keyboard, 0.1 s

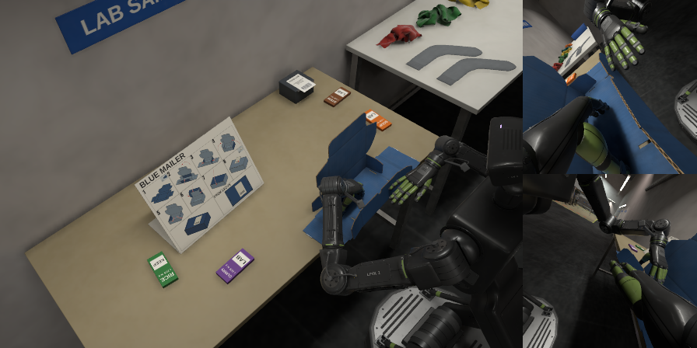R 470 1323 985, -14 95 -28, -84 -27 -47, 30, tips 55 104 74, 27 143 96, 5 153 102, -18 142 101, -51 115 91. L 239 1322 981, 1 100 3, -70 3 -72, 96, tips 16 13 122, 21 -106 124, 4 -106 125, -13 -107 121, -28 -105 102. Base. Camera 2186, -5 76 65, 100 7 0

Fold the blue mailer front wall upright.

R> d9 f4 w7 i1 j1 little 2 1 0 L> r1 x7
